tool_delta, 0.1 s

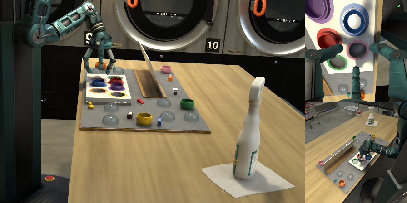R -186 472 1835, 0 100 0, -87 1 49, 67, tips 0 -41 152, 36 21 153, -36 21 152. Base. Camera 560, 2 31 95, 100 -8 0

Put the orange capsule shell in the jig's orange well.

R463524499499499481501t500500500i500500500m501500500 B500500500
